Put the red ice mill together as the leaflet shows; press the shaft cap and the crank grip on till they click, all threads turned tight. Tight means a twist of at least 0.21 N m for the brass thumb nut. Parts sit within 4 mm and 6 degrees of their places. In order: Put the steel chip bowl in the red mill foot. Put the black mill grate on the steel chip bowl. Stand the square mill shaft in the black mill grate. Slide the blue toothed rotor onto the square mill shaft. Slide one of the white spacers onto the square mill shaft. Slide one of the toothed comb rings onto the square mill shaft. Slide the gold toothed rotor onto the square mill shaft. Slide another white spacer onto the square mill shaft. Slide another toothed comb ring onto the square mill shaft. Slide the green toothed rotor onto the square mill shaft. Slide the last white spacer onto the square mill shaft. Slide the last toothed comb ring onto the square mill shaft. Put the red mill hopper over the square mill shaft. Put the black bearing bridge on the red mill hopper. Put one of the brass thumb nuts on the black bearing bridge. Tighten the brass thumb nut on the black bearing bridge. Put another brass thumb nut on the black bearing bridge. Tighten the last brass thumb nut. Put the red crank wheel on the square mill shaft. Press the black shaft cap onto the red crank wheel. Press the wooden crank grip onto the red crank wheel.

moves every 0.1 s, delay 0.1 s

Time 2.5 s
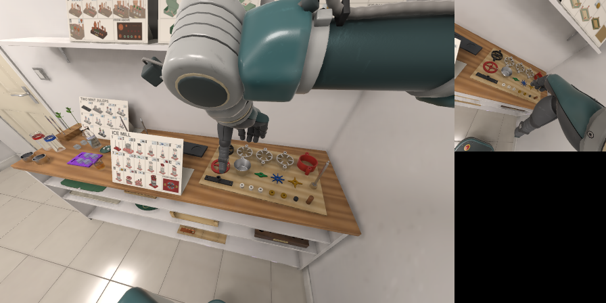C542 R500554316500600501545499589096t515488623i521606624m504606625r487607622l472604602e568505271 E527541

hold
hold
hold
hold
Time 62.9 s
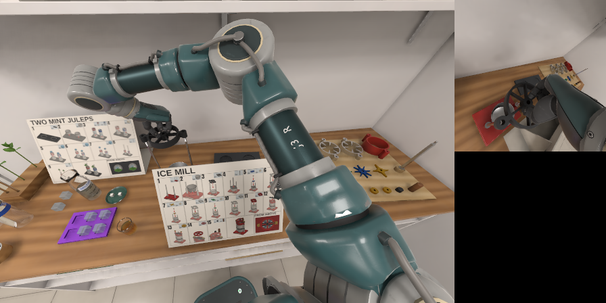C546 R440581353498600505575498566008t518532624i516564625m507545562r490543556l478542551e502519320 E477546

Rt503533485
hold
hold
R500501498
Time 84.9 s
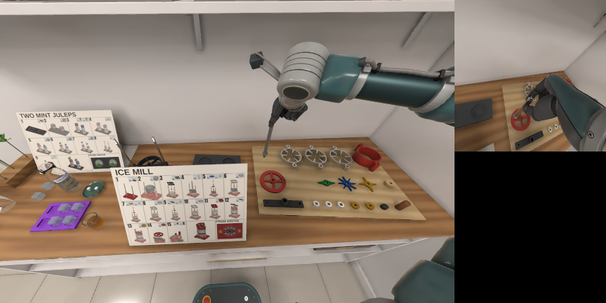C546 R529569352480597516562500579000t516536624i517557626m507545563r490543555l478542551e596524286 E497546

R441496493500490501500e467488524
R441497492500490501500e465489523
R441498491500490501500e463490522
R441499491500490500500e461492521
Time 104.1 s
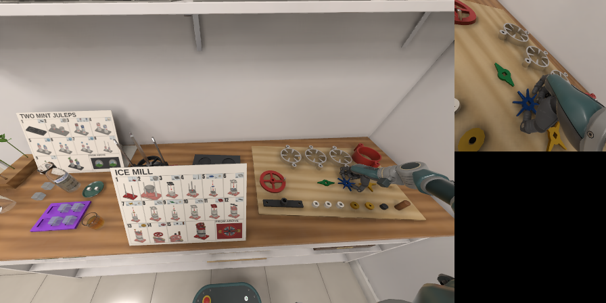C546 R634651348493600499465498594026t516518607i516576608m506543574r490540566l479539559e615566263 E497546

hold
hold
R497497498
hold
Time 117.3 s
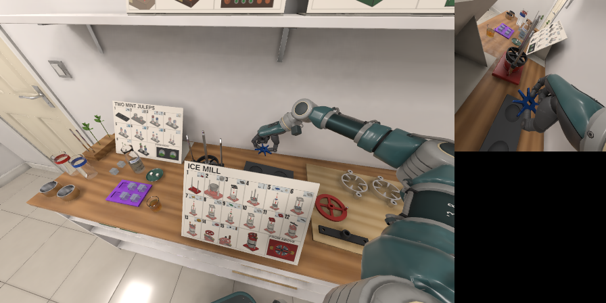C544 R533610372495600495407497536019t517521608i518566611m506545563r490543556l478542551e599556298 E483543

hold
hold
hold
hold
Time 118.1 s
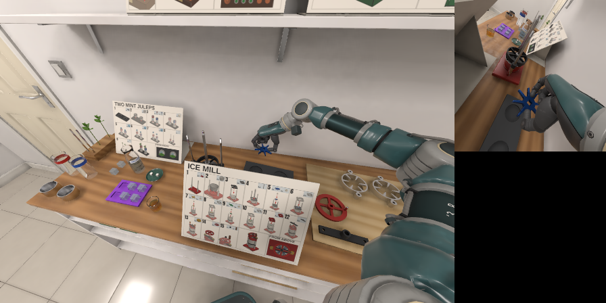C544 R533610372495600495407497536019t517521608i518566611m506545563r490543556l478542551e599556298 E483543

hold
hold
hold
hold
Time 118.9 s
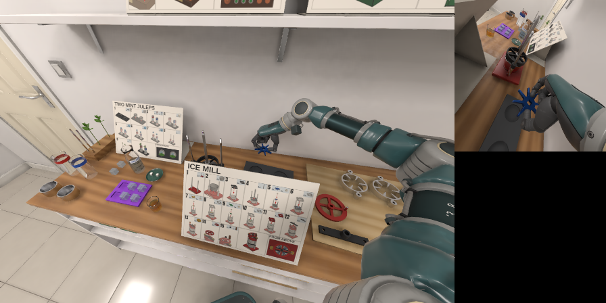C544 R533609372495600495407497536019t517521608i518566611m506545563r490543556l478542551e599555298 E483543

R499488499501500499500
R497475499501499499500
R488463498501496500500
R475460498500493500500
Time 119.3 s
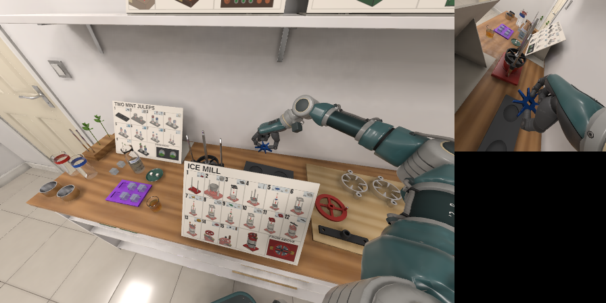C544 R533605373496600496407497536019t517521608i518566611m506545563r490543556l478542551e599555298 E483543

R460466497500490499500
R449474497500487499500e474488525
R444479496501485499500
R444478496501485500500
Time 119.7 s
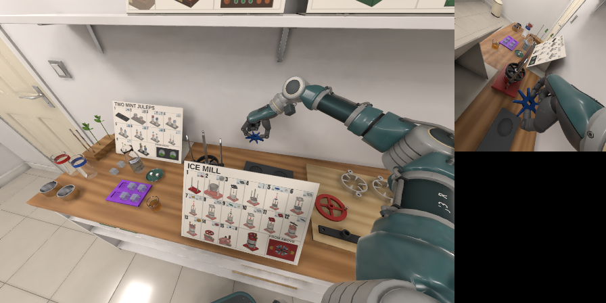C544 R519591372497600495403498523019t517521608i518566611m506545563r490543556l478542551e591550306 E483543

R444479495501485500500
R445479495501485500500
R444479495501485500500e455489525
R444479496501485500500
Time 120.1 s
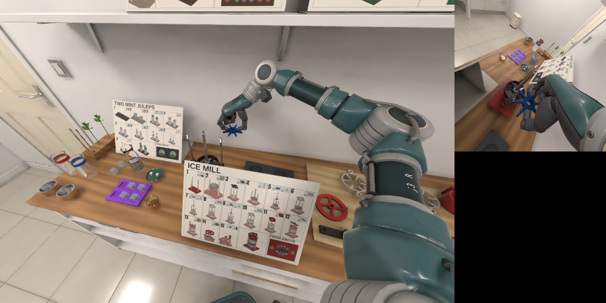C544 R497583371498600496400498501019t517521608i518566611m506545563r490543556l478542551e576546317 E483543

R445481496501484500500
R450486496501485500500
R466500497501490500500
R484512498
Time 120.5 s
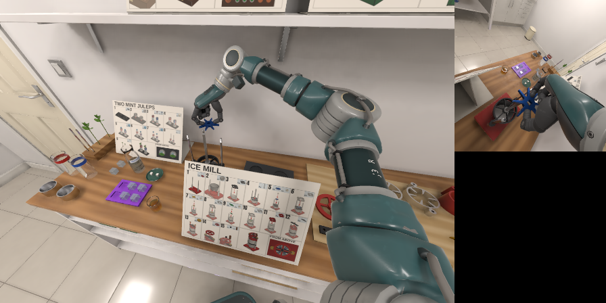C544 R475575370499600497402499479019t517521608i518566611m506545563r490543556l478542551e556543325 E483543

R497512499
hold
hold
R498499498500499500500
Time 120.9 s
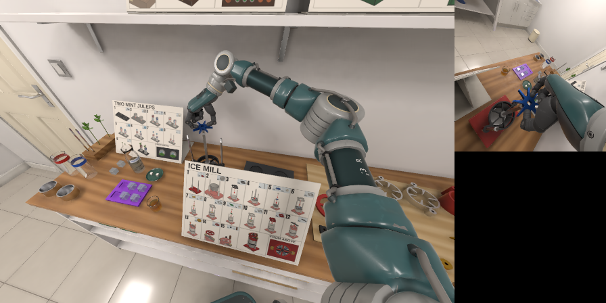C544 R471579370500600498403499476019t517521608i518566611m506545563r490543556l478542551e553545326 E483543

hold
hold
hold
hold
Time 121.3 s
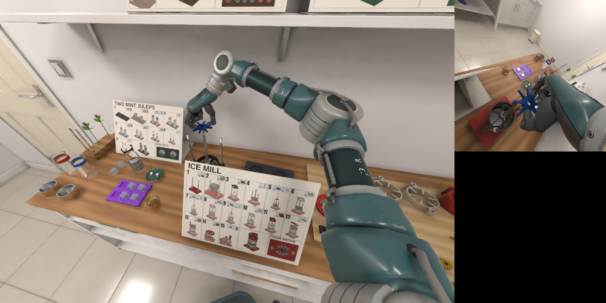C544 R471579370500600497403499475019t517521608i518566611m506545563r490543556l478542551e552545326 E483543

hold
R500499498
Re501497499
hold
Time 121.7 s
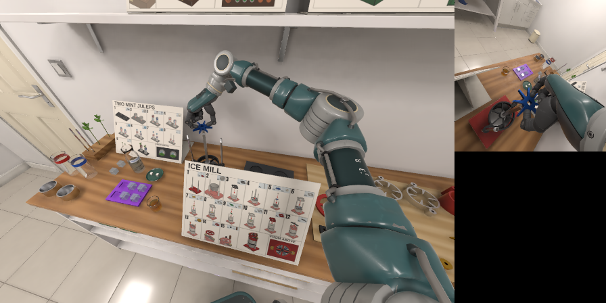C544 R471579370499600497403499475019t517521608i518566611m506545563r490543556l478542551e552545326 E483543

hold
hold
R500502498500497501500
R501504498501494501500
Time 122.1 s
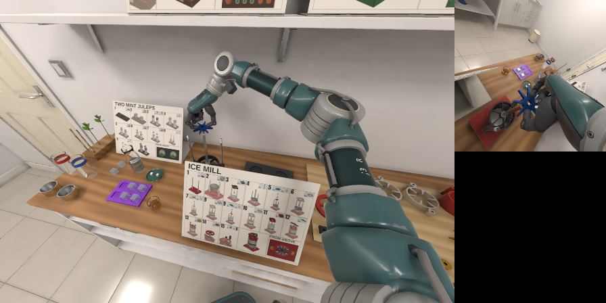C544 R471580370499600497403499475019t517521608i518566611m506545563r490543556l478542551e553544326 E483543

R501505498501494501500
R500504497500496501500
R500504497
R500504498500499500500
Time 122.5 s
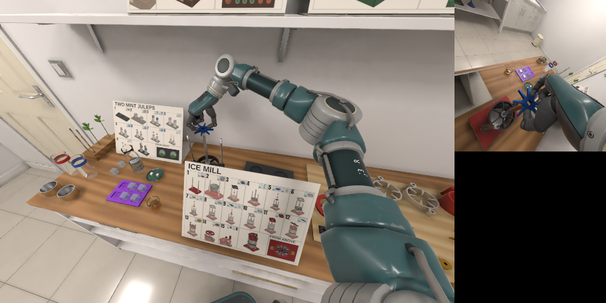C544 R472582369498600498405497468019t517521608i518566611m506545563r490543556l478542551e552546326 E483543

R499505499
R499506499
R499507498
R500508498
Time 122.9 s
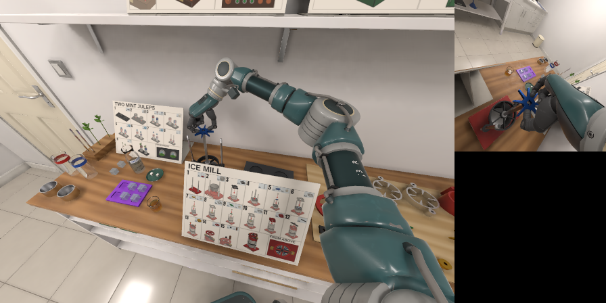C544 R472584369498600498405497467019t517521608i518566611m506545563r490543556l478542551e552547326 E483543

R500507498
R499506499
R499503499
R499501498
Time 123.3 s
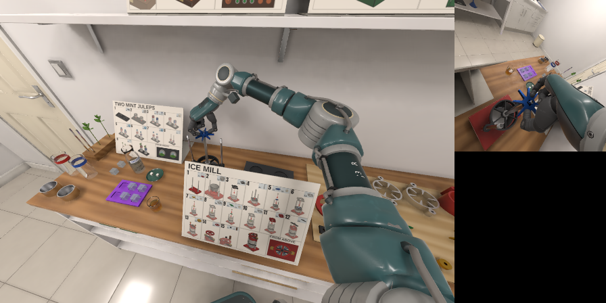C544 R472587369498600498405497468019t517521608i518566611m506545563r490543556l478542551e553549326 E483543

hold
hold
hold
R499504499497500499500t500506496i501487494m500500501r500500501
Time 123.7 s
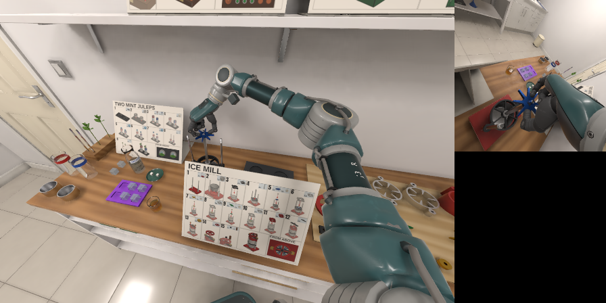C544 R472588369498600498405497468019t517521608i518566611m506545563r490543556l478542551e553549326 E483543

R499508499492499498500t500505497i500494496m500499505r500500503l500500502
R499515499487500496500t500503498i500502497m500501507r500499505l501497505
R498518499484501495500t500502498i500504497m500501508r500498505l501496506
R499522498485502495500i500504497m500500506r500499504l501498506
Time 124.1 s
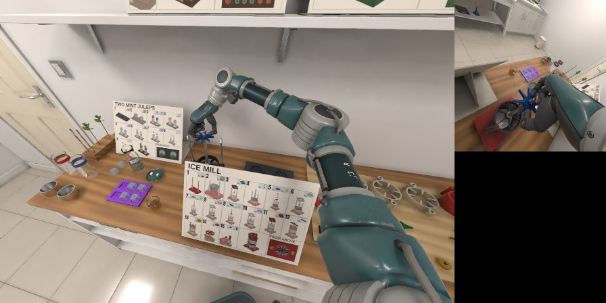C544 R472591369501599488405496468019t517522608i517567610m506544567r490543559l478541553e548552328 E483543

R499525498487503496500m500499504e479512502
R500532498492505498500t500501499r500500502
R499537499497506499500r500500502
R500540499i500499500m500500501
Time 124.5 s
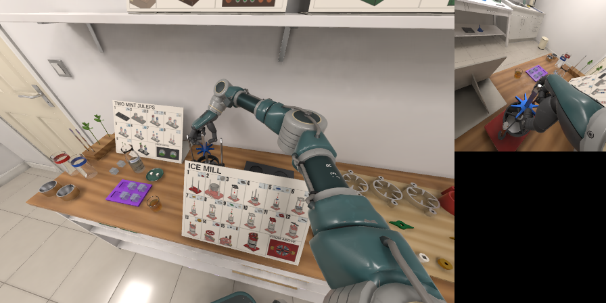C544 R472601369505595470404496473019t517523606i517571607m506544574r490542563l479539559e541556329 E483543

R500540498501502500500t500500501i500499501r500500502
R499539498r500499501
R499536498r500499501e493516498
R499526499r500499501
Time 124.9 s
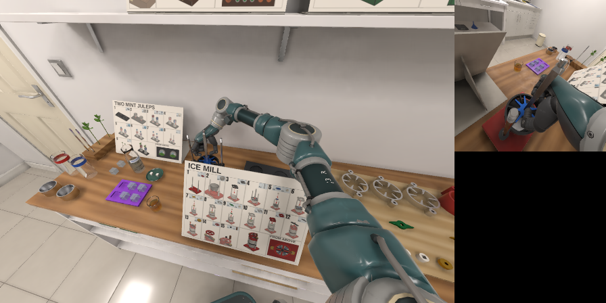C544 R472618369504595469403496476019t517524607i517571608m506544574r490541565l479539559e541565328 E483543

R499516499
R500507498
R500503498
hold
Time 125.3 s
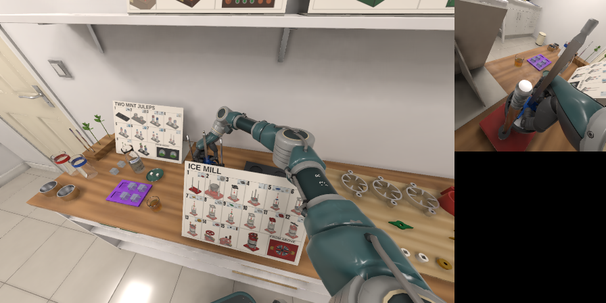C544 R472625369504595470403496476018t517524606i517570608m506544574r490540566l479539559e539569328 E483543

Rt499498501
hold
Rt499495502i500503500
Rt497490502i499507500
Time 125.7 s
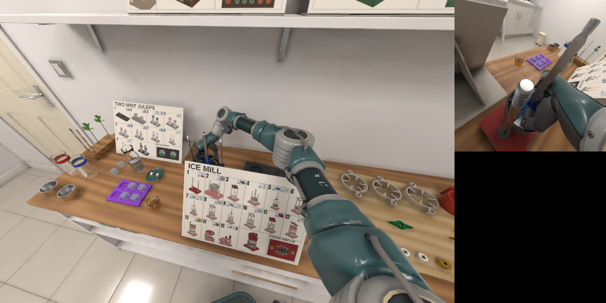C544 R472626369504595470403496476018t517524605i517570608m506544574r490540566l479539559e539569328 E483543

Rt496489502
Rt496490502
Rt499495500
Rt501501500
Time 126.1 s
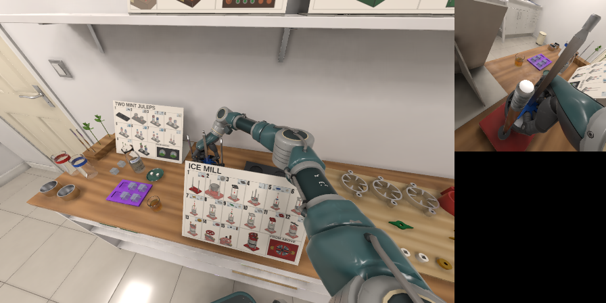C544 R472626369504595470403497476032t514514607i516577608m506544574r490540566l479539559e539569328 E483543

R499496497t502503499
R499488498
R499477498
R500463499
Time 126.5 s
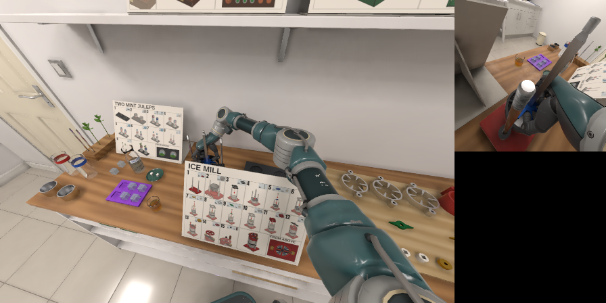C544 R472625369504595470403496476030t515516607i516577608m506544574r490540566l479539559e540568328 E483543

R500453498e503477503
R500448498e501473503
R499447498
R499447498
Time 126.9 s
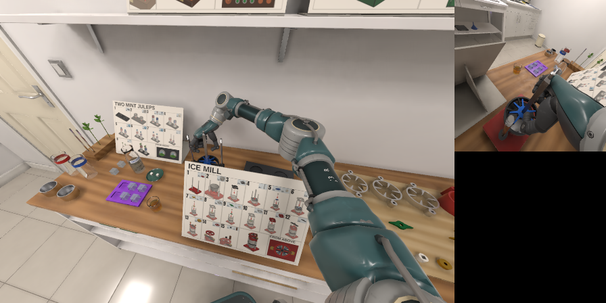C544 R472608369504595470403496476029t516516607i516577608m506544574r490540566l479539559e542560328 E483543

R500448498
R502448497e496475500
R507452495500501499500e504476497
R524467489499503499500e525484495
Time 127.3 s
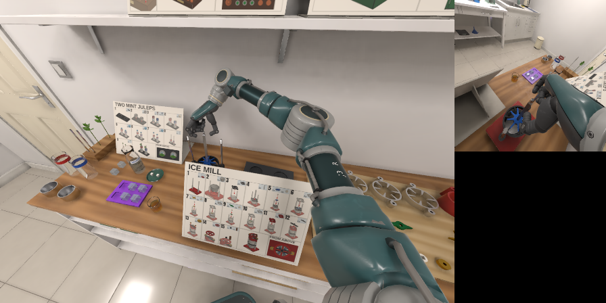C544 R472587368503595470403496477029t516516607i516577608m506544574r490540566l479539559e543550328 E483543

R541486484498505500500
R553502482498507500500
R554507481498507500500
R553509480498507499500
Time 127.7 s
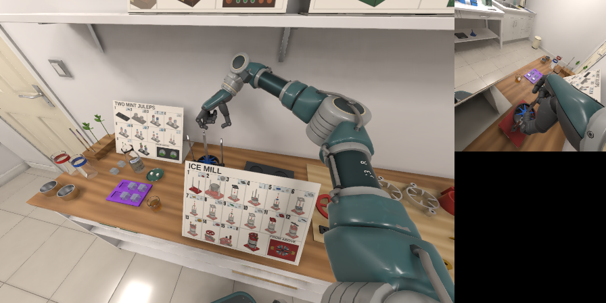C544 R487578363502595468402496483029t516516607i516577608m506544574r490540566l479539559e560546324 E483543

R552510480498507499500e550506475
R552510481498507500500e547505472
R553510481498507500500
R553510482498507500500
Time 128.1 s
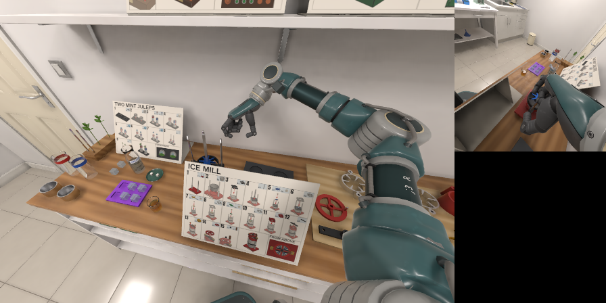C544 R508583356499594466400496493029t516516607i516577608m506544574r490540566l479539559e582550314 E483543

R551509483499506499500
R540507485499505499500
R528505489499504499500
R514502494499502500500
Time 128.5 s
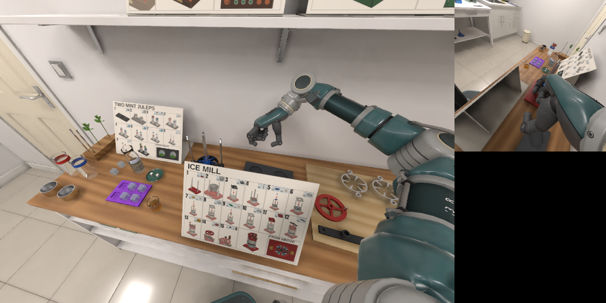C544 R528587350496593464400496502029t516516607i516577608m506544574r490540566l479539559e596553301 E483543

hold
hold
hold
B500500499
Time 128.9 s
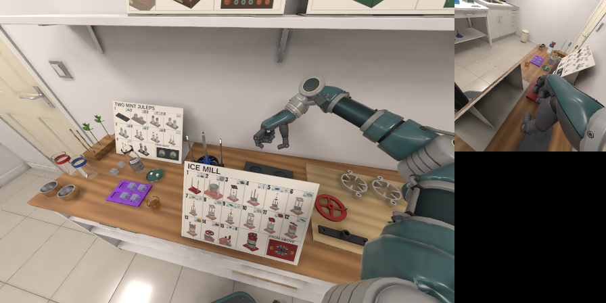C544 R532588348495593464400496504029t516516607i516577608m506544574r490540566l479539559e598553299 E483543

B500500492
B500499479
B500498463
B500498449
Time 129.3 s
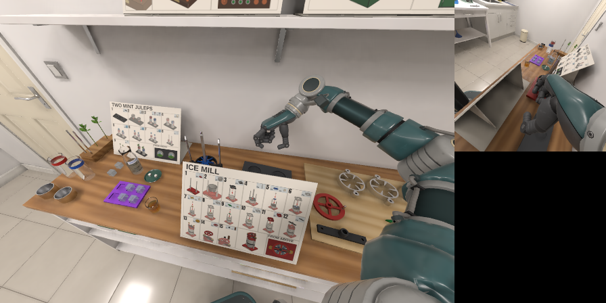C544 R532588348495593463400496504029t516516607i516577608m506544574r490540566l479539559e599553298 E483543

B500498438
B500498430
B500497425
B500497423
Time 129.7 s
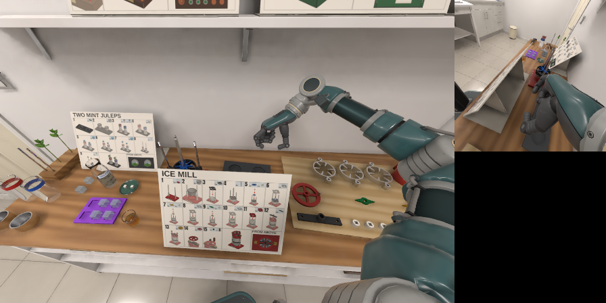C544 R532587348495593464400496504029t516516607i516577608m506544574r490540566l479539559e599553298 E483543

B500497425
B500498431
B500498439
B500498451
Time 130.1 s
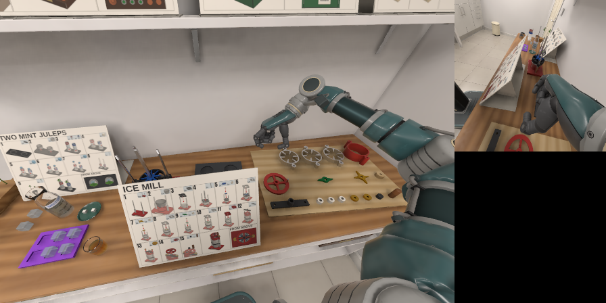C544 R532587348495593464400496504029t516516607i516577608m506544574r490540566l479539559e598553298 E483543

B500499464
B500499480
hold
hold
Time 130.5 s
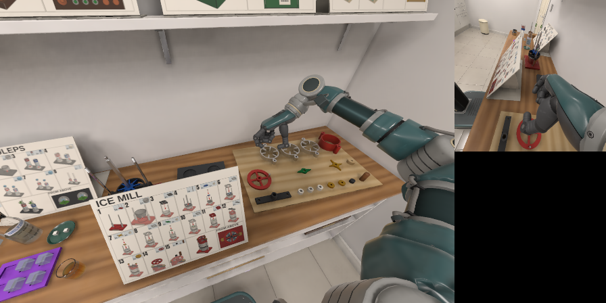C544 R532587348495593464400496504029t516516607i516577608m506544574r490540566l479539559e598553299 E483543

hold
hold
hold
E501500
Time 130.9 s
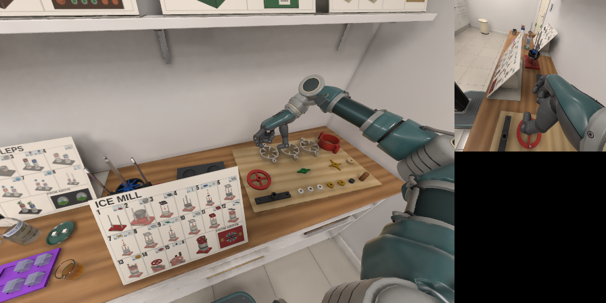C544 R532588348495593463400496504029t516516607i516577608m506544574r490540566l479539559e598553299 E483543

E516498
E545496
E578493
E601491
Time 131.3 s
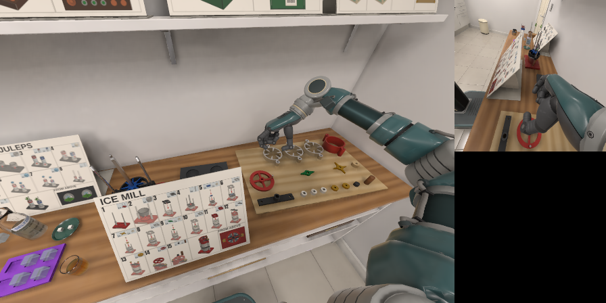C543 R538588346493593464401496510029t516516607i516577608m506544574r490540566l479539559e602553293 E486543

E604490
E586492
E554495
hold
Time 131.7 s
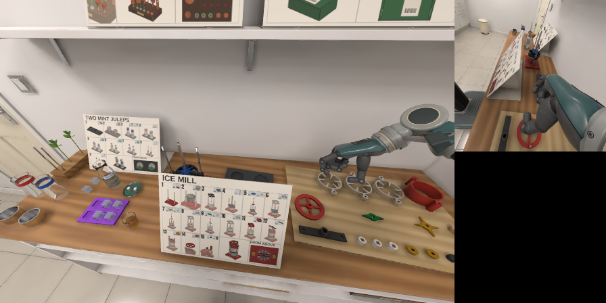C541 R581588320479593470412496548029t516516607i516577608m506544574r490540566l479539559e618554246 E509541

hold
hold
hold
hold
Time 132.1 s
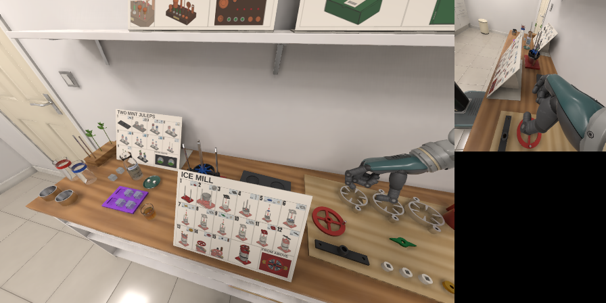C541 R588589311477593472417496556029t516516607i516577608m506544574r490540566l479539559e619554234 E514540

hold
hold
Rt501498505i499504507
Rt502490514i498514515
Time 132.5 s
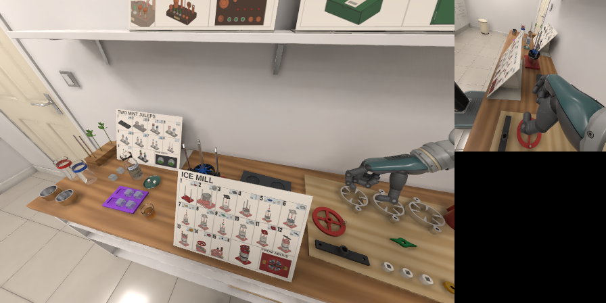C541 R588589311477593472417496556029t516516607i516577608m506544574r490540566l479539559e619554234 E514540

Rt501481516i499523515
Rt499476510i501521507
hold
Rt499491499i501504499
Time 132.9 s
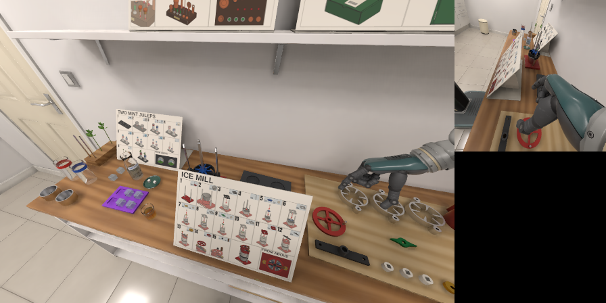C541 R588589311477593472417496556060t517497624i514601624m506544574r490540566l479539559e619554234 E514540

hold
Rt499498500
hold
hold
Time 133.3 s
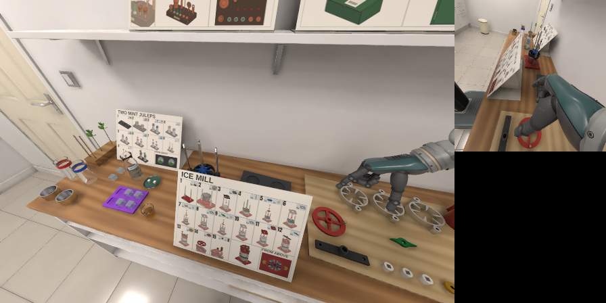C541 R588589311477593472417496556071t516488623i515605624m506544574r490540566l479539559e619554234 E514540

hold
hold
hold
hold
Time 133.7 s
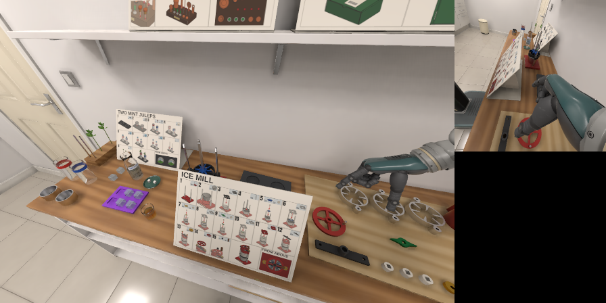C541 R588589311477593472417496556072t515488623i515605624m506544574r490540566l479539559e619554234 E514540

hold
hold
hold
hold
